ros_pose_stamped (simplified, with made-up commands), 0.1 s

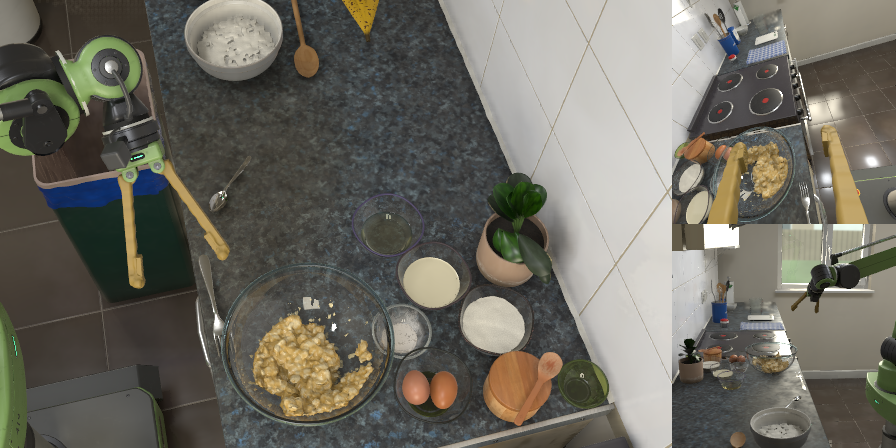R 492 -67 326, 13 -75 -65, -99 -8 -11, 96. Camera 559 -555 1241, 13 47 -87, 97 -24 2
pose: {position: {x: 0.4925, y: -0.0671, z: 0.3256}, orientation: {x: 0.651, y: -0.635, z: 0.337, w: 0.244}}
gripper: {position: 0.0960}

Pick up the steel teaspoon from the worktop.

pose: {position: {x: 0.5068, y: -0.0226, z: 0.2983}, orientation: {x: 0.628, y: -0.687, z: 0.303, w: 0.204}}
gripper: {position: 0.0860}
